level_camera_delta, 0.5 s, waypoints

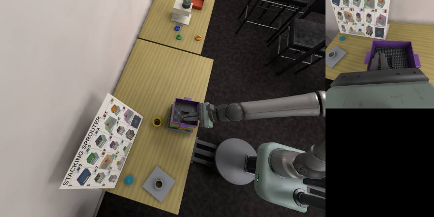R 147 719 171, -81 58 2, 2 0 100, 5. Base. Camera 906, 4 96 29, 100 -4 0

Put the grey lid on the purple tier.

R467462417500487499502 B500500500
